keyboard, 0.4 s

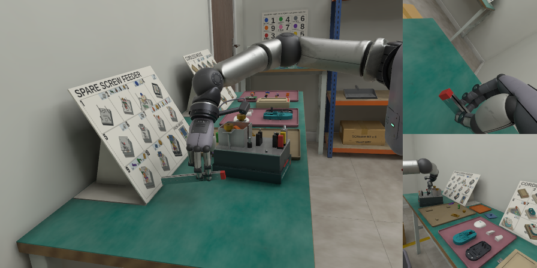R -9 292 639, -3 100 0, -24 -1 -97, 5, tips 12 29 104, 21 46 106, 5 48 106, -8 35 48. Base. Camera 369, -2 30 95, 100 6 0

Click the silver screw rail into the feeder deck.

> d57 r50 w57 e5 j2 x5
